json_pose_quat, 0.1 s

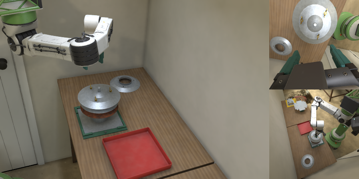R 634 -82 327, 0 0 -100, -99 -13 0, 94. Base. Camera 5 -1142 1044, 54 61 -58, 78 -63 6
{"arm": {"position": [0.634, -0.082, 0.327], "rotation": [0.000, 0.752, -0.659, 0.000], "gripper": 0.094}, "base": [0.000, 0.000, 0.000]}

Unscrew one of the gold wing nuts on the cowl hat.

{"arm": {"position": [0.634, -0.110, 0.307], "rotation": [0.000, 0.695, -0.719, 0.000]}}
